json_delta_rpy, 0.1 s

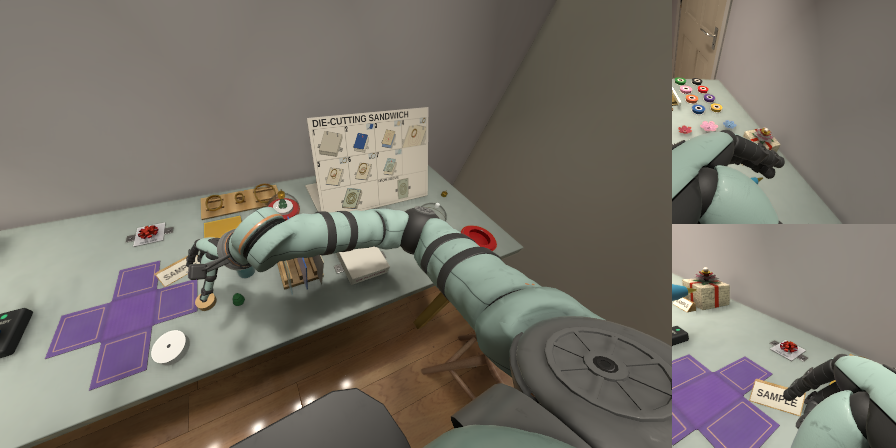R 442 90 137, -13 56 -81, 97 24 1, 49, tips 13 -3 104, 13 82 105, 5 37 63. L 374 288 452, 76 -47 -44, -43 -88 20, 81, tips 13 10 103, 18 -89 104, 3 -89 105. Base. Head -24 38. Camera 160 -34 527, 60 -33 -73, -41 -91 7

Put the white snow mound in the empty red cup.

{"right": {"position": {"x": -10.6, "y": 16.6, "z": -13.9}, "rotation": {"roll": -0.5, "pitch": 0.1, "yaw": 1.6}}}
